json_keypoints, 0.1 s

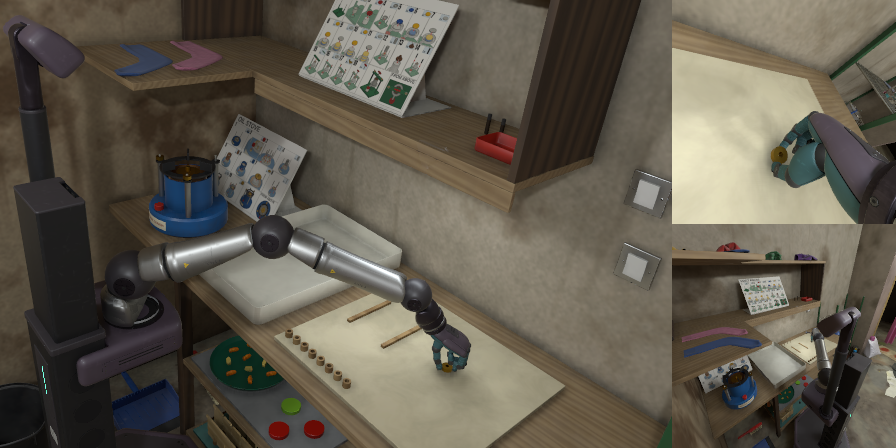R 618 -538 28, 0 0 -100, 71 -70 0, 11, tips 15 27 124, 15 64 125, 6 44 73, -10 40 65, -21 39 59. Base. Camera -425 -1172 1008, 61 64 -46, 75 -66 9
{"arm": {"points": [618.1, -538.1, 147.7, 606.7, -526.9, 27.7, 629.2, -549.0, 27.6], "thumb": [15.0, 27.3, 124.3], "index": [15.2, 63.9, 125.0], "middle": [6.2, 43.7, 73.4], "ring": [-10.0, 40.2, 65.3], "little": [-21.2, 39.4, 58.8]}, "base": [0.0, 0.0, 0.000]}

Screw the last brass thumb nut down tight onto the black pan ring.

{"arm": {"points": [618.1, -538.1, 147.8, 610.9, -531.0, 27.8, 625.1, -545.0, 27.8], "thumb": [15.9, 38.1, 121.4], "index": [17.2, 53.9, 122.0], "middle": [6.2, 43.6, 71.1], "ring": [-10.0, 40.0, 62.9], "little": [-21.1, 39.3, 56.6]}}
